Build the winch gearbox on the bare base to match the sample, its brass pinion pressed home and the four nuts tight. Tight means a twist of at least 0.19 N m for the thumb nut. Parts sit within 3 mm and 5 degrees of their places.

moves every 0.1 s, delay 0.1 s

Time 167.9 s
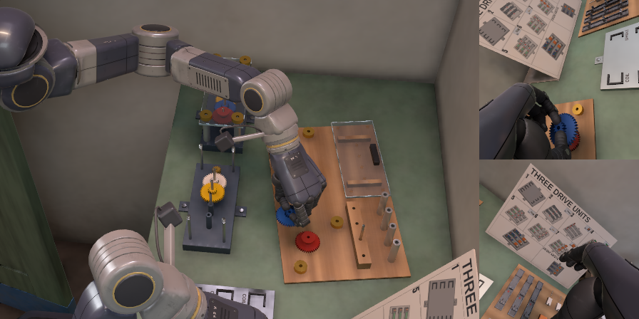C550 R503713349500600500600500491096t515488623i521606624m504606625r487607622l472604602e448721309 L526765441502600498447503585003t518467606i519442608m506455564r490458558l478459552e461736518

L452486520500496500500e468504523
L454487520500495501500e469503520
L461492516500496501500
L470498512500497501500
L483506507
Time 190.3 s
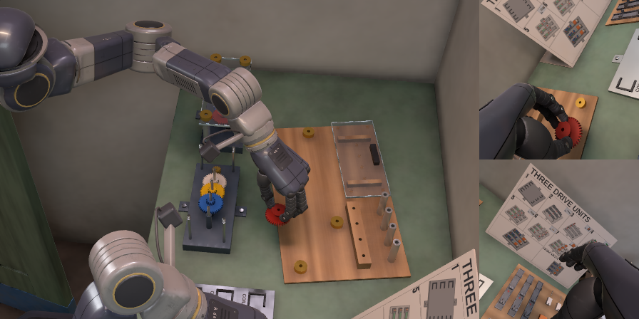C550 R503713349500600500600500491096t515488623i521606624m504606625r487607622l472604602e448721309 L520762442501600499424502565018t515470624i524436625m506438625r490458557l478459552e459736520

L449482507499510500500e479500516
L455485506499509500500e480501514
L463490505500508501500e484502511
L477499503500505501500e489504505
L489506501e492506502
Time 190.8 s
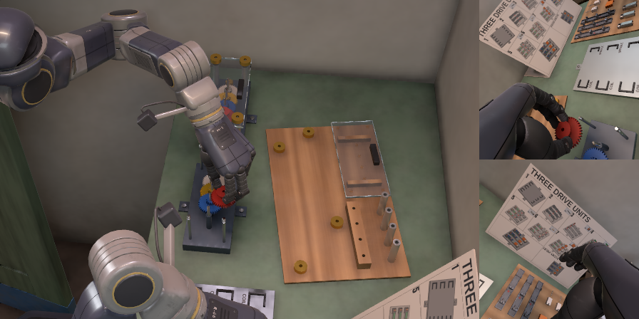C550 R502713349500600500600500491096t515488623i521606624m504606625r487607622l472604602e448721309 L496754446502600498436503576018t515470624i524436625m506438625r490458556l478458551e447737529

L496507500500501501500
hold
L499501500
hold
hold
hold
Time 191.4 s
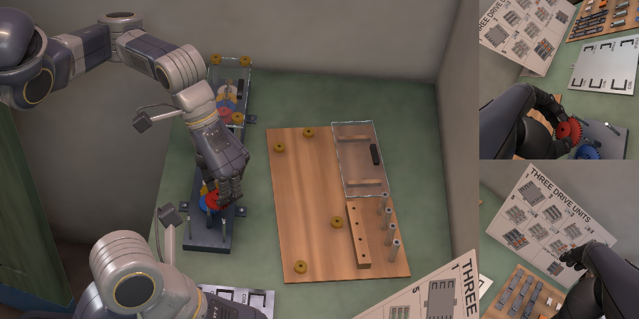C550 R503713349500600500600500491096t515488623i521606624m504606625r487607622l472604602e448721309 L495757446501600498436502577018t515470624i524436625m506438625r490458556l478458551e445739529

L495503501
L491507502499500501500
L489509502
L489508501
L493506500500500501500
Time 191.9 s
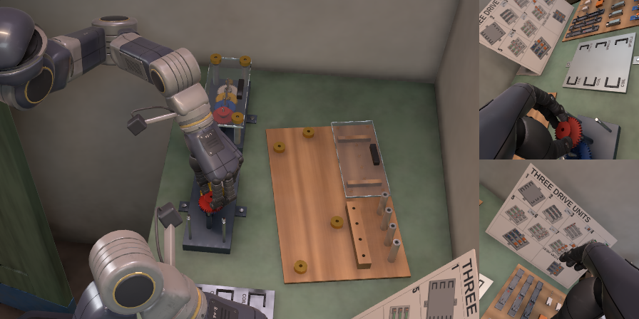C550 R503713349500600500600500491096t515488623i521606624m504606625r487607622l472604602e448721309 L491760446500600497436502577018t515470624i524436625m506438625r490458556l478458551e441742530

L497504500
L499504500
L499504500
hold
hold
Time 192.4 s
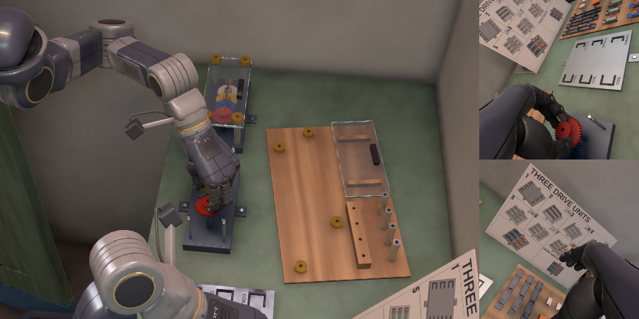C550 R503713349500600500600500491096t515488623i521606624m504606625r487607622l472604602e448721309 L490763446499600497436501577018t515470624i524436625m506438625r490458556l478458551e439744530

hold
L499507500
L499514500
L500514500
L499510500t501493499i499504499m500503500
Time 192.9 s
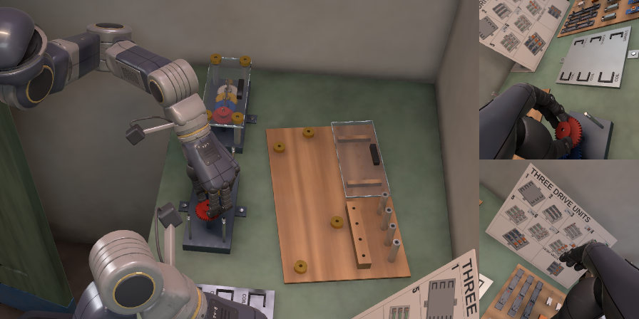C550 R503713349500600500600500491096t515488623i521606624m504606625r487607622l472604602e448721309 L490767446499600497436502577018t515470624i524436625m506438625r490458556l478458551e437746529

L499505501t500498500i500501500m500501500
L499501500t500501500i500499500m500499500
Lt500502500i500498500m500498500
Lt500503500i500497500m500497500
Lt500504500i500495500m500496500
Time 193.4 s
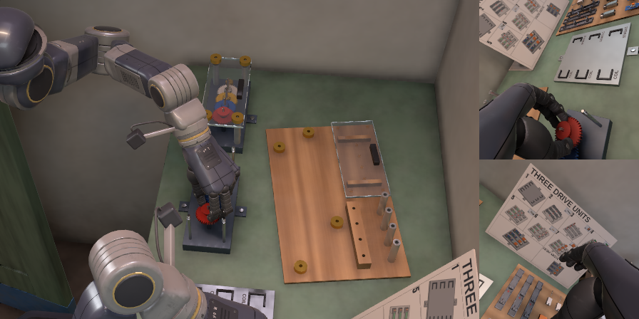C550 R503713349500600500600500491096t515488623i521606624m504606625r487607622l472604602e448721309 L491769446499600497436502577022t515472625i524435626m506436626r490458556l478458551e436747529

Lt500504500m500494500r500500503l501502503
Lr500501504l501503504
Lr500502507l500501504
Lm500498500l501502503
Lr500501505l501502503
